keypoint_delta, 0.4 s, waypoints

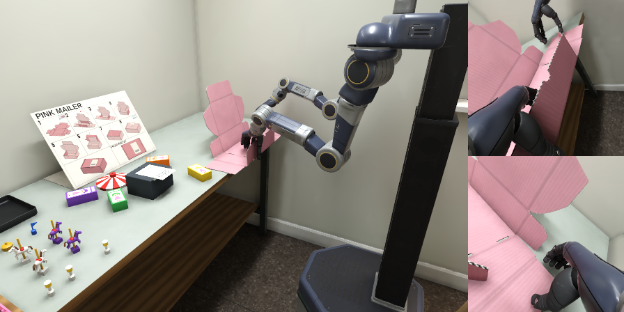R 146 509 1555, -2 99 -14, -99 0 15, 62, tips 15 8 124, 21 86 126, 4 86 125, -12 87 122, -28 89 109. L 83 531 1245, -3 100 6, 25 7 -96, 96, tips 16 8 123, 21 -106 124, 4 -107 125, -12 -107 122, -28 -103 103. Base. Camera 1324, -1 41 91, 100 2 0

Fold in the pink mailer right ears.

R475504503491500502511500496t500510500i500496500m500497500r500496500l500495500 L499514503504494496511509474t501500500i500500500m500512503l500498500 B500500500
